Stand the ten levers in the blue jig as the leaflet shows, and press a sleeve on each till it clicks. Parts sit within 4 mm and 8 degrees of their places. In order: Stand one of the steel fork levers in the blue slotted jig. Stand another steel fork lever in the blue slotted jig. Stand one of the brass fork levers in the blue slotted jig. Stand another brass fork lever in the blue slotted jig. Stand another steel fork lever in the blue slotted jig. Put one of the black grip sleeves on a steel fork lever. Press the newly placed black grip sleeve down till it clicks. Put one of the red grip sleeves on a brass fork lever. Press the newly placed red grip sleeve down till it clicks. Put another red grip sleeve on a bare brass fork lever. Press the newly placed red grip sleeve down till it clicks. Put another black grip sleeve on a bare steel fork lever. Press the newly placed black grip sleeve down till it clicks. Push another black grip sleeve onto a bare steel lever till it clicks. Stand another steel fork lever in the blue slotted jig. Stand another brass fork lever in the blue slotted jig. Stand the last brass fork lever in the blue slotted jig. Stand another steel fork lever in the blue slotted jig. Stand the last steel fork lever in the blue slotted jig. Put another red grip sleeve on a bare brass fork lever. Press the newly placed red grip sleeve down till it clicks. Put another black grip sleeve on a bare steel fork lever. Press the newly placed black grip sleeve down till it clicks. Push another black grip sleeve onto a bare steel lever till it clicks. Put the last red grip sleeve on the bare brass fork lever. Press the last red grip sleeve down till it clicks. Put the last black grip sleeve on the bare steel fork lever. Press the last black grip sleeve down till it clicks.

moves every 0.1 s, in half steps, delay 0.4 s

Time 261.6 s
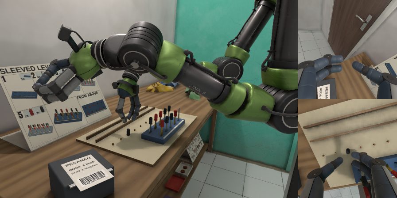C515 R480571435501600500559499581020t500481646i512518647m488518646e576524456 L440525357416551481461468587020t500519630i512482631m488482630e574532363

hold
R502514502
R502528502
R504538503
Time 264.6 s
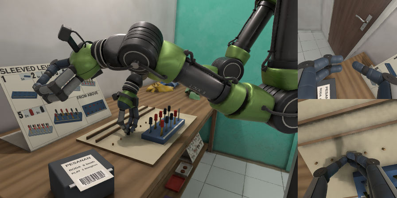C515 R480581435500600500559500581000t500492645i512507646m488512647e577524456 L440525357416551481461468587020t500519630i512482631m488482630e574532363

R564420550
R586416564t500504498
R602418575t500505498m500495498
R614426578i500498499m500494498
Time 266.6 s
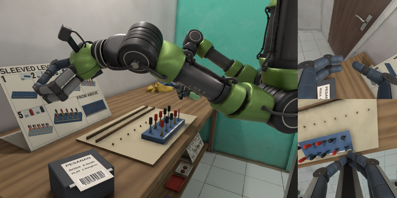C515 R535553468500600500559500581001t500491645i512507647m488511647e620533458 L440525357416551481461468587020t500519630i512482631m488482630e574532363

R495526493
R493536493
R493540493
R497536495
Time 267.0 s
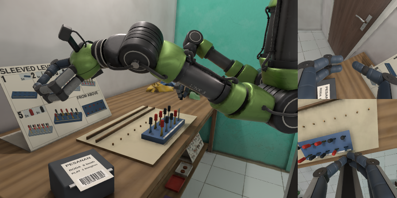C515 R535553468500600500559500581001t500491645i512507646m488511647e620533458 L440525357416551481461468587020t500519630i512482631m488482630e574532363

R501528496
R502522498
R502518498
R502518498
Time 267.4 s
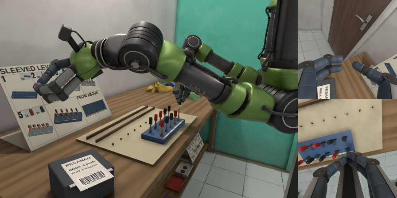C515 R534559466500600500559500581001t500491645i512507646m488511647e621533458 L440525357416551481461468587020t500519630i512482631m488482630e574532363

R502520498
R500522500
R500522500
hold
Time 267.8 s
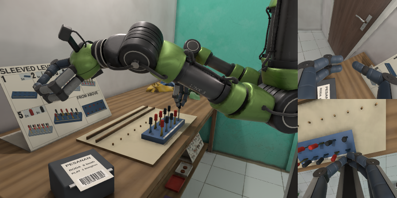C515 R533563466500600500559500581001t500491645i512507646m488511647e623533457 L440525357416551481461468587020t500519630i512482631m488482630e574532363

hold
hold
hold
Rt500502499m500496498
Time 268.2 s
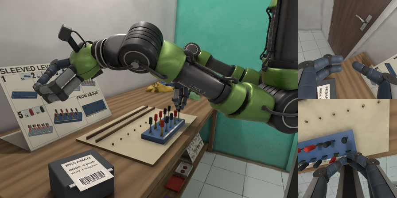C515 R533567466500600500559500581001t500491645i512507646m488511647e624533457 L440525357416551481461468587020t500519630i512482631m488482630e574532363

R502498500t500501500m500499500
R502496500t500499500i500501500m500501500
R502494500t500498500i500503500m500502500
R502492498t500497500i500504500m500503500
R502490500500496500500t500495500i500505500m500504500
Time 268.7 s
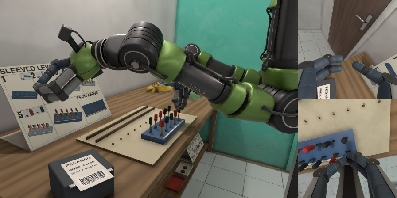C515 R533567466500600500559500581001t500491645i512507646m488511646e624533457 L440525357416551481461468587020t500519630i512482631m488482630e574532363

R505484505500490500500t500492500i500510500m500508500
R510480514500484500500i500511500m500508499
R515482521500480500500i500510500m500507499
R518488526500480500500i500503501m500499500
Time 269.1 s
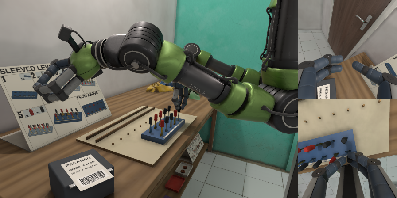C515 R533566466500600500559500581007t500488646i512510646m488514647e624533457 L440525357416551481461468587020t500519630i512482631m488482630e574532363

R516498521500486500500i500499501
R512506514i500497500
R507516505m500498500
R506520503
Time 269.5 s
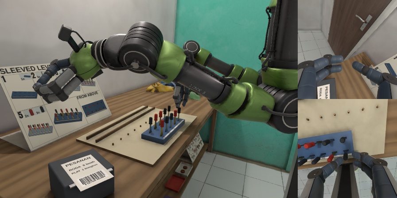C515 R535564468500600500552500586023t500481646i512521646m488522646e622533457 L440525357416551481461468587020t500519630i512482631m488482630e574532363

R504526501
R504530501
R506530501t500497502
R506528503t500496503
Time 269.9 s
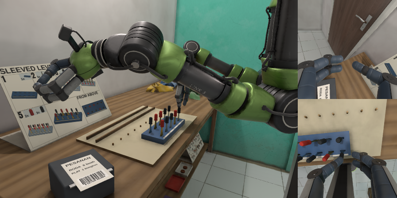C515 R536564471499600500547500588020t500482645i512518647m488519647e622533457 L440525357416551481461468587020t500519630i512482631m488482630e574532363

Rt500494504
Rt500493504
Rt500492504
Rt500491505
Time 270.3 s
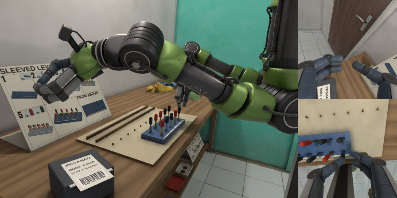C515 R536565470498600499547502588017t500485643i512518646m488518646e622533457 L440525357416551481461468586020t500519630i512482631m488482630e574532363

R506516503504500499500t500480504i500509500m500509500
R508498503506500503500t500474504i500512500m500512500
R509480508507502507500t500474503
R508462514508506514500t500481501
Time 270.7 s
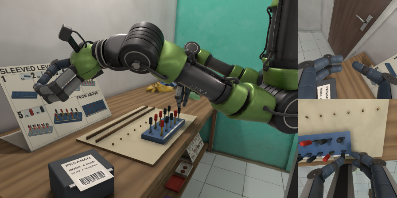C515 R536565470498600499547502588017t500484643i512518646m488518646e622533457 L440525357416551481461468586020t500519630i512482631m488482630e574532363

R509444530509512520500t500500499
R514440555510524526500t500509499
R522444583511534530500t500511499
R525448608512544535500
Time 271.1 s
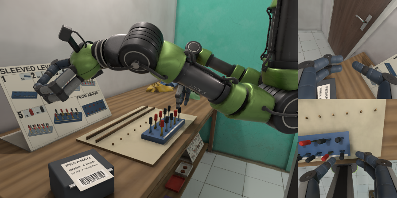C515 R537563471495600501548502588053t500459647i512529647m488529647e624533456 L440525357416551481461468587020t500519630i512482631m488482630e574533363

R527452621514550537500
R528456627518552538500
R527456629521552538500t500501500
R527456631524552537500
